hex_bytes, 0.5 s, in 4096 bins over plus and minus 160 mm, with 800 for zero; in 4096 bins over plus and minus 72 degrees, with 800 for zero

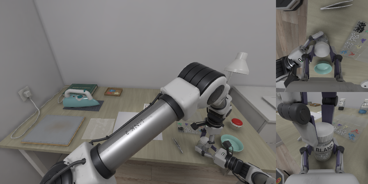R 347 637 430, -59 24 77, 80 1 60, 55. L 353 577 422, 0 100 1, -8 -1 100, 48. Camera 672, 0 54 84, 100 0 0

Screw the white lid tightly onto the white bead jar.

8008007FF8008008007DD7F780B8078087F9D0C9AD
